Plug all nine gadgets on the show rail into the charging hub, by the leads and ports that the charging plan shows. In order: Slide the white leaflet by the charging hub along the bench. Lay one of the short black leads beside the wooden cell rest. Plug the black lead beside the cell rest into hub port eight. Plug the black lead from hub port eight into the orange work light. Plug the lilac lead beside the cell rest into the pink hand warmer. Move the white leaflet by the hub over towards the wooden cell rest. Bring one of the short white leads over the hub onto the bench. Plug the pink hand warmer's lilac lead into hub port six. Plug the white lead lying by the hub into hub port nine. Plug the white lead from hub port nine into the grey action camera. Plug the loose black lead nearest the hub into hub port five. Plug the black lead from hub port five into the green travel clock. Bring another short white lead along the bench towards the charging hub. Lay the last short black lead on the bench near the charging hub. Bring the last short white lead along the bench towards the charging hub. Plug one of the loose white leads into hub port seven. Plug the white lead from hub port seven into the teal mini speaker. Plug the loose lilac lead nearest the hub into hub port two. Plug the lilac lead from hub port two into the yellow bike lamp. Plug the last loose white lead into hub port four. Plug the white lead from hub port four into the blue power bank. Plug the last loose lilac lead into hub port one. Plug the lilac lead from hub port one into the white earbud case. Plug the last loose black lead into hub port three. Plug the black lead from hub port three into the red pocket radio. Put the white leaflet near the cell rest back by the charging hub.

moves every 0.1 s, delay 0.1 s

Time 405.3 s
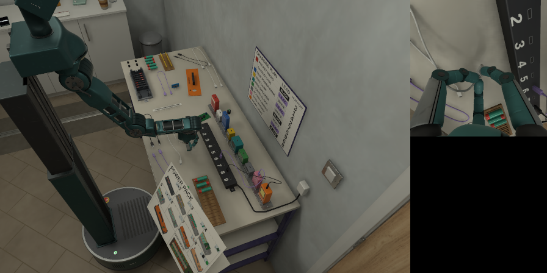C549 R482807498515598508584491446003t500491637i511506655m493504637e423741475

hold
hold
hold
hold
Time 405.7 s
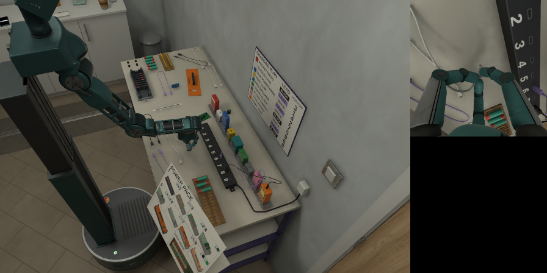C549 R482807498515598508584491446002t500491636i510506654m493504637e423741475

hold
hold
hold
hold
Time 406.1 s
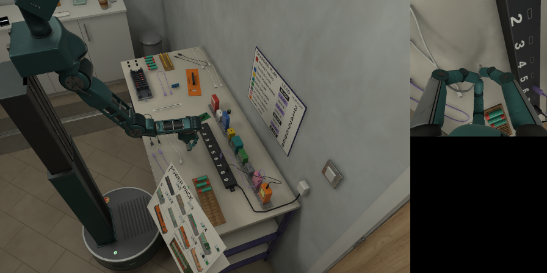C549 R482807498515598508584491446002t500491636i510506653m493504637e423741475

hold
hold
hold
hold
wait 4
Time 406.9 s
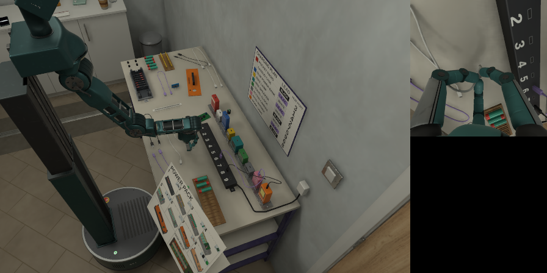C549 R482807498515598508584491446002t500491636i509505653m493504637e423741475

hold
hold
hold
hold
hold
